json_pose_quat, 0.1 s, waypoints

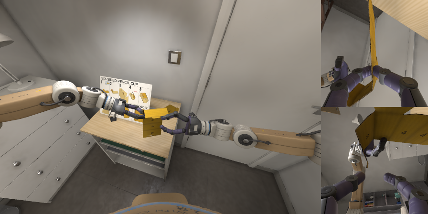R 373 -26 300, 16 99 4, -19 7 -98, 30, tips 0 -24 145, 0 23 146. L 449 63 272, 6 -85 -52, 96 20 -22, 0, tips 0 3 145, 0 -8 146. Camera 100 -3 659, 72 -2 -70, -3 -100 0
{"right": {"position": [0.373, -0.026, 0.300], "rotation": [0.720, -0.682, 0.125, 0.014], "gripper": 0.030, "thumb": [0.000, -0.024, 0.145], "index": [0.000, 0.023, 0.146]}, "left": {"position": [0.449, 0.063, 0.272], "rotation": [0.312, 0.507, 0.708, -0.380], "gripper": 0.000, "thumb": [0.000, 0.003, 0.145], "index": [0.000, -0.008, 0.146]}}

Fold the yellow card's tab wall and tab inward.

{"right": {"position": [0.367, -0.049, 0.283], "rotation": [0.726, -0.686, 0.029, -0.035], "gripper": 0.031, "index": [0.000, 0.024, 0.146]}, "left": {"position": [0.442, 0.069, 0.277], "rotation": [0.295, 0.476, 0.716, -0.417], "thumb": [0.000, -0.017, 0.132], "index": [0.000, 0.026, 0.123]}}
